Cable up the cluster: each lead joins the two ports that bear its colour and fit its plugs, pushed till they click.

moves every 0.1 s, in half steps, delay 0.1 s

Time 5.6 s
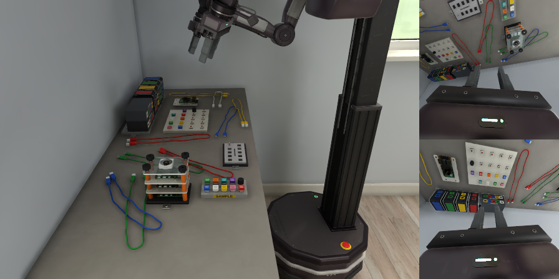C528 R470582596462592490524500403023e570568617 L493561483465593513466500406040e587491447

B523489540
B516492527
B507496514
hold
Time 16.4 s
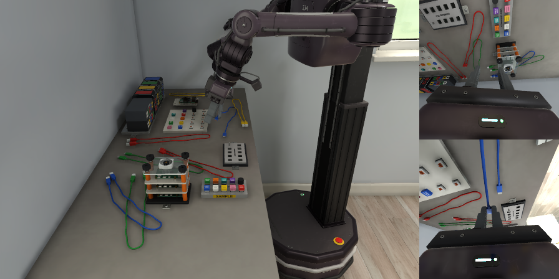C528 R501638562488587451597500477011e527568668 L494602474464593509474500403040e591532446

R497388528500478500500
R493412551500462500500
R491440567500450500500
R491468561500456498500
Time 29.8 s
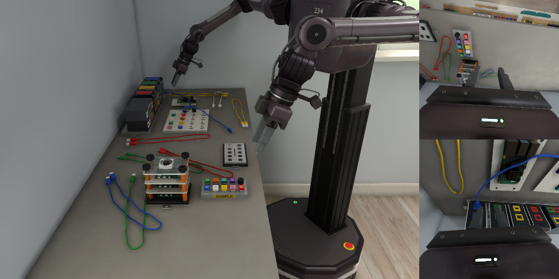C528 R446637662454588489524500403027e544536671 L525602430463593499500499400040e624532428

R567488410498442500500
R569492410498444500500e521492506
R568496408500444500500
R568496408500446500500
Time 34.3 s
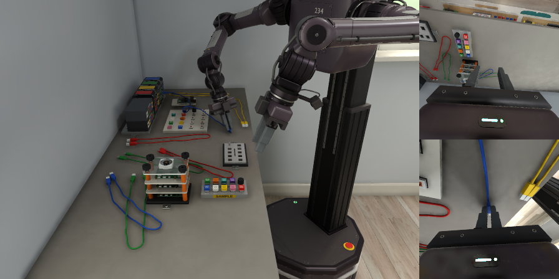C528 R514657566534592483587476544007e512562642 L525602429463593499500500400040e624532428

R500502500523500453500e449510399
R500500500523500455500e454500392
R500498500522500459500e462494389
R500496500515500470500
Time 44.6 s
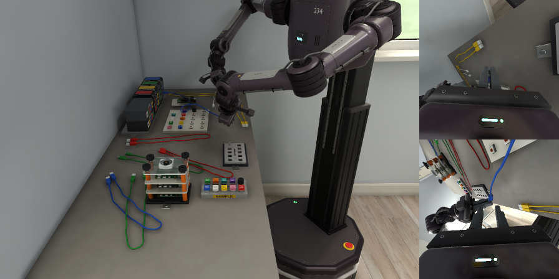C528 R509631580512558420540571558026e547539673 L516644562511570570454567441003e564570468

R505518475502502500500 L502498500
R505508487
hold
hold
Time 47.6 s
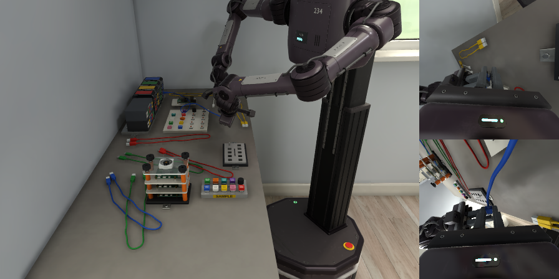C528 R511643564511557419543571556015e532545665 L516644562511566574459571443016e566572467

L503492492
L506482479e502482484
R502500500 L508470463
L511462451
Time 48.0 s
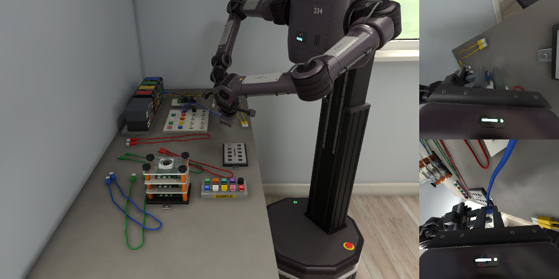C528 R511643564511557419543571556015e531545665 L517642560511566574459571443016e567571465

L511462451
L508468463
L508480477
hold
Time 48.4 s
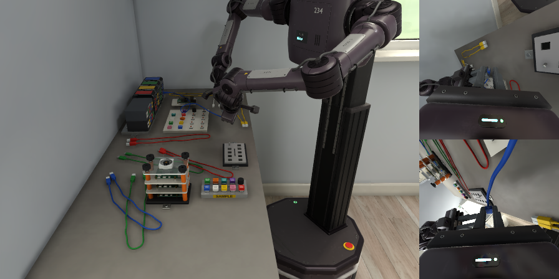C528 R511643564511557419543571556015e531545665 L518635550511566574459571443016e570566457

hold
L502498500
hold
R504486500 L503492490498498502524
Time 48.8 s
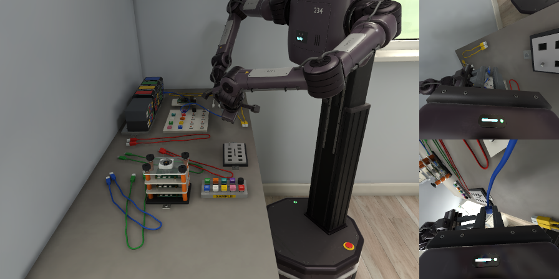C528 R511643564511557419543571556015e531545665 L519634549511566574459571443016e571566456

R502466500 L505482473494494505500
R486448500500506500500 L506470447489490507500
R458436503502512498500 L507460421485486512500
R430436506506518495500 L508456405483482512500
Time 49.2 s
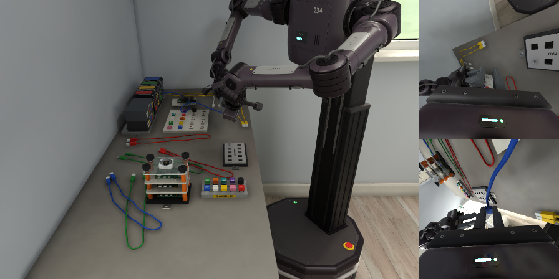C528 R510637565510557418544571555015e535543667 L519630543506570571459567438016e575563450

R408446508506524495500 L507456395481482512500e558456443
R396454509506526495500 L506462391479482510500e561452449
R394456509505526493500 L506468389481482510500
R394456507505530493500 L508472388481484508500
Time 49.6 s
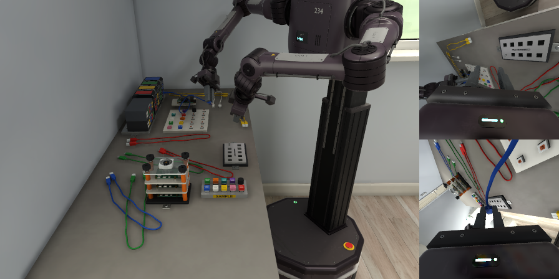C528 R487623567497560420557566548015e537542668 L520620517488580558464551422040e593553435

R396456509505532493500 L510474386481484508500
R403462511507540489500 L508474386481484508500
R409470516508554485500 L508474386481484506500
R429482518506564481500 L508474386481484506500e551472486
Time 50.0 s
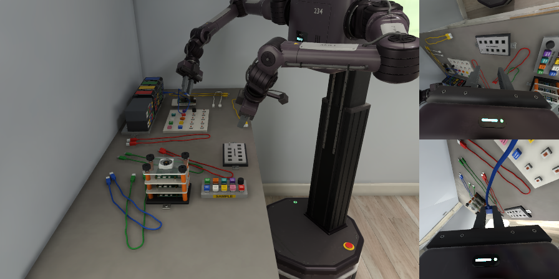C528 R464615569480565427574559532015e533542666 L521614492476587544472537411040e607547429

R456492519504568481500 L508474388481484506500e545474489
R478502517502568480500 L510476388480484504500e539474492
R492512517500570478500 L508476386480484504500
R498516518498570478500 L508474385480484504500
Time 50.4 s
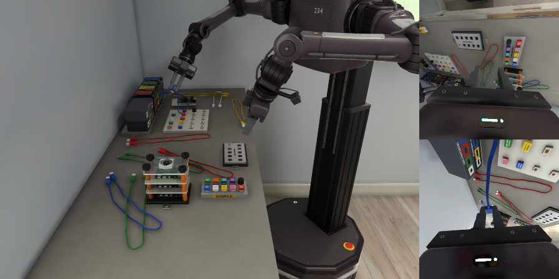C528 R455614573459571443588547496015e533542666 L522610470469590529481524405040e615542428

R502518518494568479500 L508474386480484504500
R504518518490568481500 L506476391480484502500
R502518518488568483500 L507478397480486502500
R500520518486568483500e463502474 L505480415482488502500
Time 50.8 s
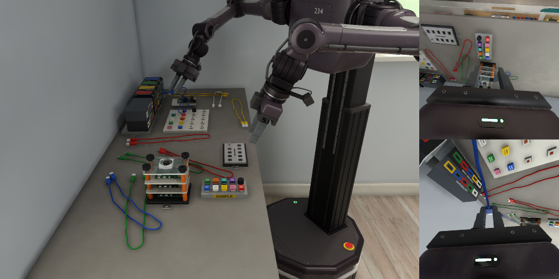C528 R455618577446577465580532449015e530542664 L524604445464592512493509401040e622540427

R498526518484568484500e458498468 L505484439488490501500
R494534519483570488500 L504490465492494501500
R490550521481570490500 L503496488
R480566520479566492500
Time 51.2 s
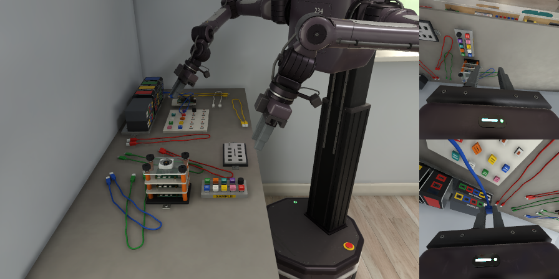C528 R453626581442580488539514409015e520544656 L524601430462593500500500400040e624538427

R468586520479560496500
R454590517486548498500
R441578512490530499500e462530444
R440558506494514501500e469520451
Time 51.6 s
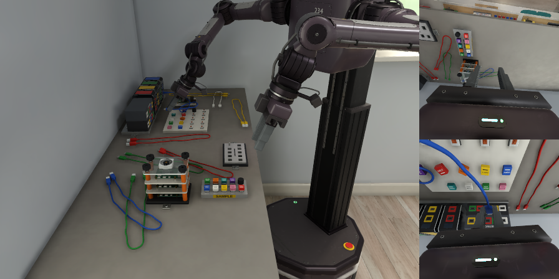C528 R446642585442582501502502400015e513549648 L524601430462593499500499400040e624538427

R454536505
R474516503
R492504501
R500498500
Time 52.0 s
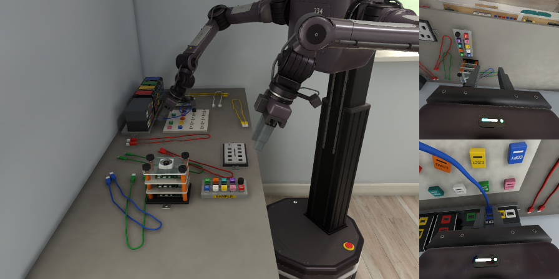C528 R436651586442582502496500400015e508552641 L524601430462593499500499400040e624538427

hold
hold
hold
R500498502
R500498504 L500500502
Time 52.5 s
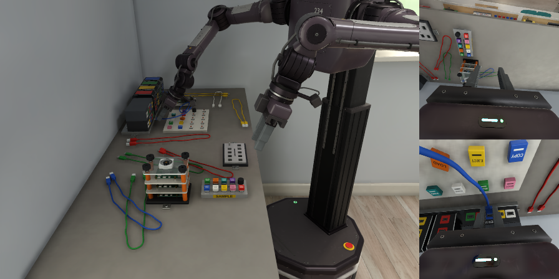C528 R435651585442581502496500400015e508552641 L524601430462593499500499400040e624538427

hold
hold
L502498502
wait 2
R498500500
R494500499
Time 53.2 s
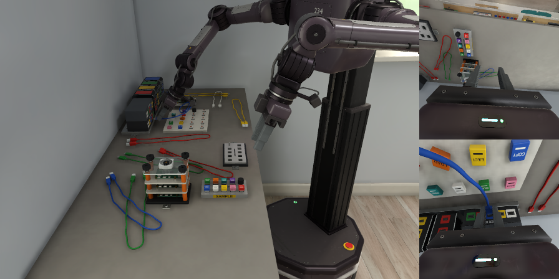C528 R435651586442581502496500400015e508552641 L524601430462593499500499400040e624538427

R492498499500500498500
R492498501
R492498501
R492498501
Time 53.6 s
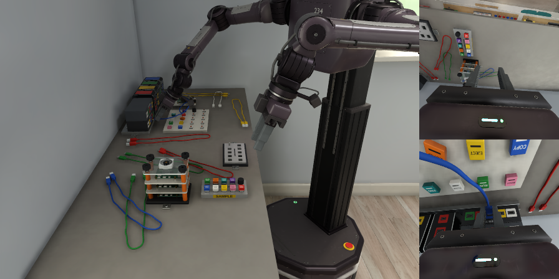C528 R433652586443582502496500400015e508553639 L524601430462593499500499400040e624538427

R490498501
R490498501
R490496501
R488496501500500502500
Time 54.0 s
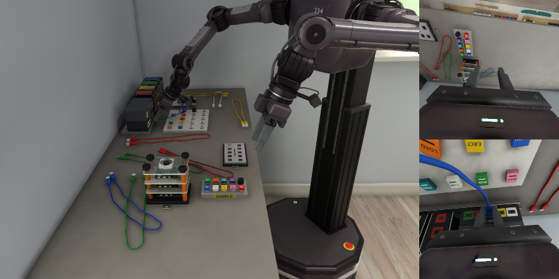C528 R431652586443582502496500400014e507553638 L524601430462593499500499400040e624538427

R486496502
R484496502
R480496502
R480496502
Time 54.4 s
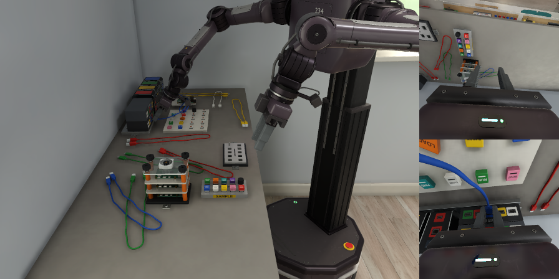C528 R430652586444583502497500400014e507553638 L524601430462593499500499400040e624538427

R478496502
R474496503
R470496503
R466496504
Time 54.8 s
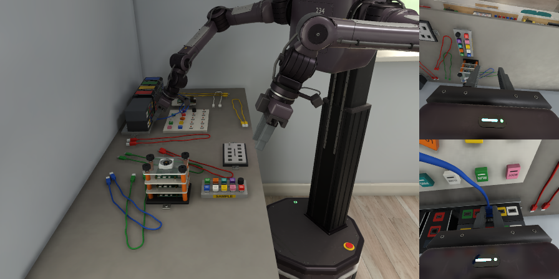C528 R430652586445583502497501400014e506553636 L525601430462592500500499400040e624538427

R496504502500500500500
hold
hold
hold
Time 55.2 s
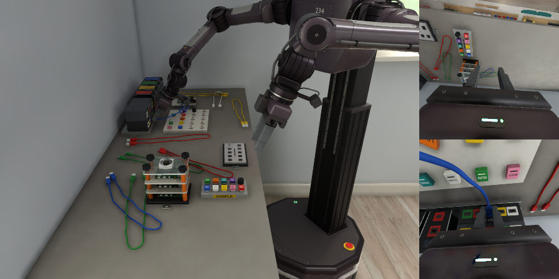C528 R430652586445583503497501400014e506553637 L524601430462593500500499400040e623538427

hold
hold
R500504502
R504504502
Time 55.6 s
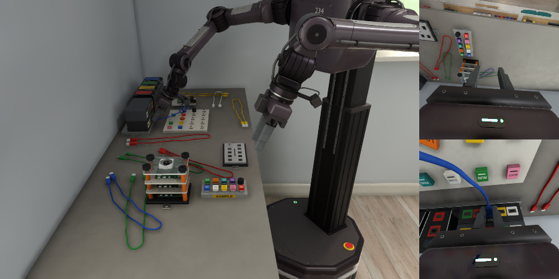C528 R430652586445583503497501400014e506553637 L524601430462593499500499400040e624538427

hold
hold
hold
R502498502500500500500
hold
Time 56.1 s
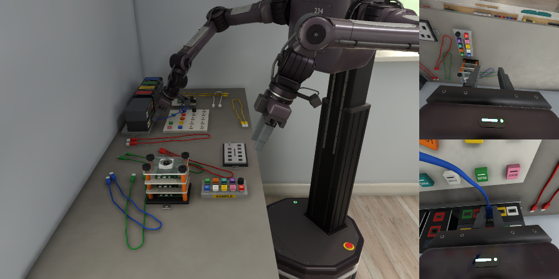C528 R430652586444583502497501400014e507553637 L524601430462593499500499400040e624538427

hold
hold
R502498502500500500510
R502498502500500500505
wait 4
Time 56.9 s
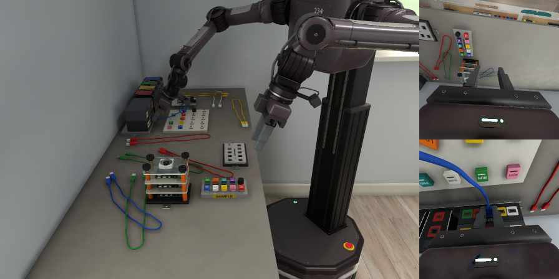C528 R430652586444583502497501400014e507553638 L524601430462593499500499400040e624538427

hold
hold
R508494499
R520480500
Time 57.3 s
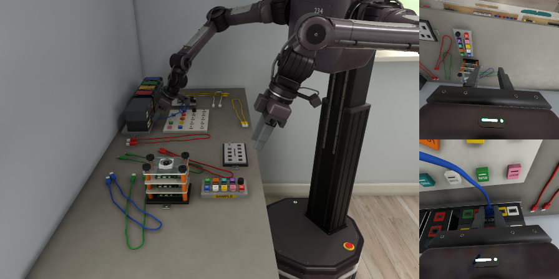C528 R430652586444583502497501400019e507553638 L524601430462593499500499400040e624538427

R530458501500496498507
R537430504499488492500
R539414508500476486500
R540416514502460478500
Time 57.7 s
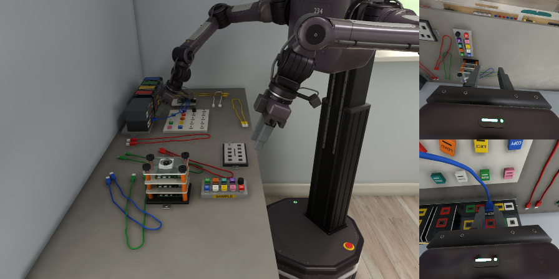C528 R436640586448585499504500400019e512547647 L524601430462593499500499400040e624538427

R542430520505448471500
R547456523509440469500
R551480523513438468500
R551494523517438470500e487484487
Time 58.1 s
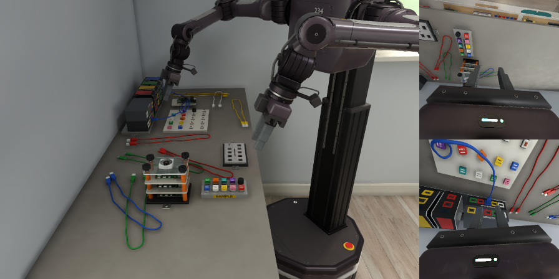C528 R445628590466593487537501407026e516543652 L524601430462593499500499400040e624538427

R553506524519438472500
R555520524521438474500
R553542522522446480500
R538566518519460486500
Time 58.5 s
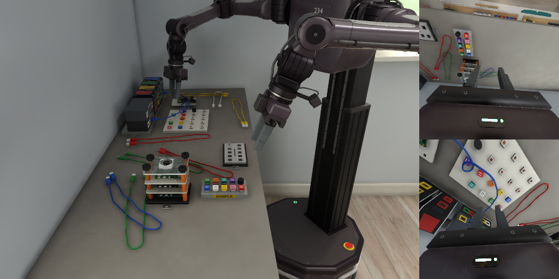C528 R456630595493599491576500435026e514541649 L524601430462593499500499400040e624538427

R523576512511476493500
R513562505504490498500
R506540503
hold
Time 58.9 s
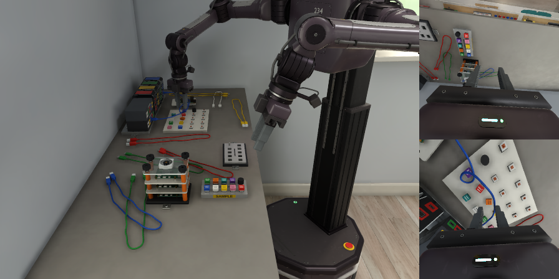C528 R461645598501600500588499452026e510545645 L524601430462593499500499400040e624538427

R502500500
hold
hold
hold
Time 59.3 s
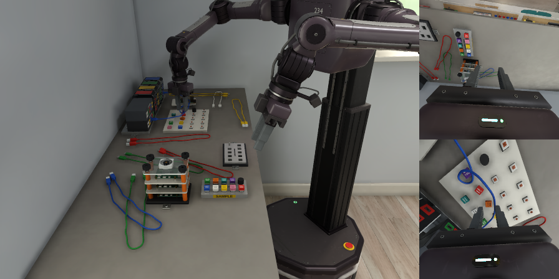C528 R462647598501600500588499452026e510546644 L524601430462593499500499400040e624538427

hold
R500498500
R500498498
hold
hold
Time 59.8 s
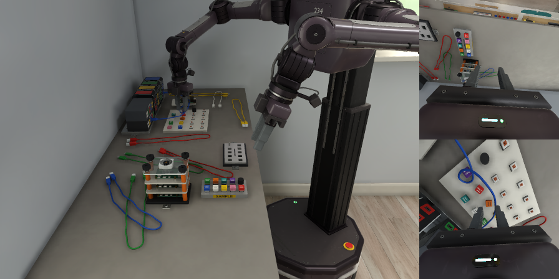C528 R461647597501600500588499452026e510546644 L524601430462593499500499400040e624538427

hold
R491500509500506502500
R481504514502512502500
R485518512502510500500
R494532505500504500500
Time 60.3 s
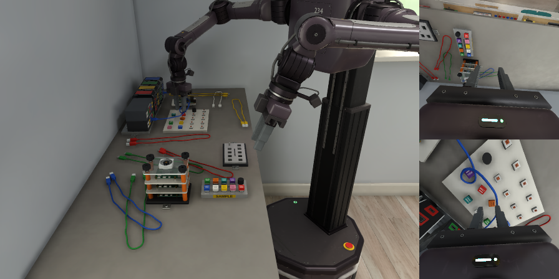C528 R459647599500600500585500448026e509546643 L524601430462593499500499400040e624538427

R504532500
R511526495
R515518492
R517512492
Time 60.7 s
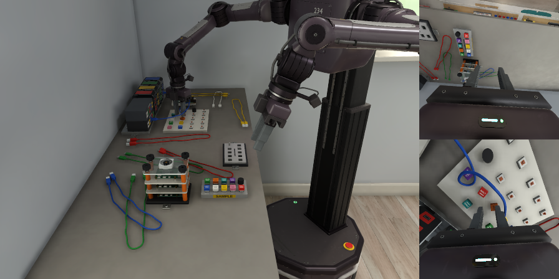C528 R459655599500600500584500446026e508549641 L524601430462593499500499400040e624538427

R511512495e493500489
R504514498
hold
R502502502
